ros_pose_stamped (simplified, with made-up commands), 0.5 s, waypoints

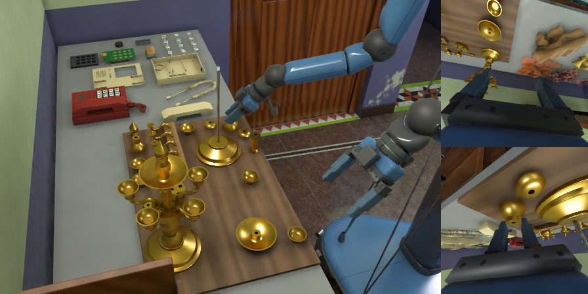R 577 -391 62, 61 -23 -76, 36 93 0, 30. L 527 216 293, 66 0 -75, 0 100 0, 94. Base. Camera 945 718 955, -22 -72 -66, -96 29 0
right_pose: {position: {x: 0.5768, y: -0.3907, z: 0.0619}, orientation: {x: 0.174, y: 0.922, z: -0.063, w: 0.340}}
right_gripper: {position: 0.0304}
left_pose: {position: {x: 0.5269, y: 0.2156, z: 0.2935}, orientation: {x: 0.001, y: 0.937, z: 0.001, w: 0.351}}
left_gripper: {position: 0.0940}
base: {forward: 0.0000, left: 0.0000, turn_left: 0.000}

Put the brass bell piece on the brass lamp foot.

right_pose: {position: {x: 0.6035, y: -0.3622, z: 0.2447}, orientation: {x: 0.143, y: 0.926, z: -0.053, w: 0.345}}
right_gripper: {position: 0.0000}
left_pose: {position: {x: 0.5262, y: 0.2157, z: 0.2933}, orientation: {x: 0.001, y: 0.936, z: 0.001, w: 0.351}}
